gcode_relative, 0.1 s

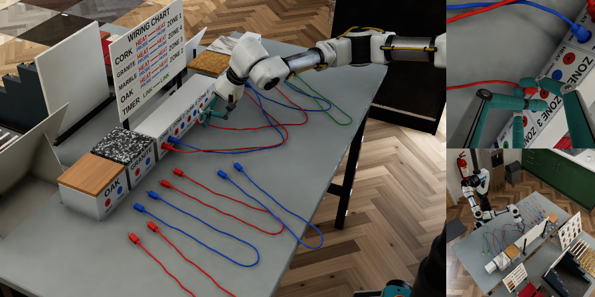R 767 -93 45, 46 -5 -89, 88 -10 46, 21, tips 0 37 173, 6 0 199, -8 -1 200. Base. Camera 284 1056 936, 27 -73 -62, -94 -35 0

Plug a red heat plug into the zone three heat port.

G91 G1 X4.8 Y-1.1 Z1.2 A0.0 B-0.3 C0.1 S24.2
